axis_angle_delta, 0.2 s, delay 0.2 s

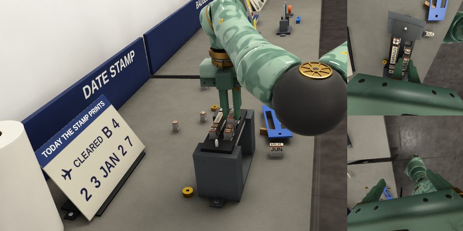R 388 -181 363, 0 -1 -100, -71 -71 1, 110. L 273 460 162, -1 -1 -100, -81 -59 1, 13. Base. Camera -256 892 535, 78 -42 -47, -54 -83 -14

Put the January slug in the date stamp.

right position: 0.0 0.0 0.0
left position: 0.0 -0.1 -1.0; rotation: -0.99 -0.01 -0.14 0.5; gripper: 0.7
base: 0.0 0.0 0.0
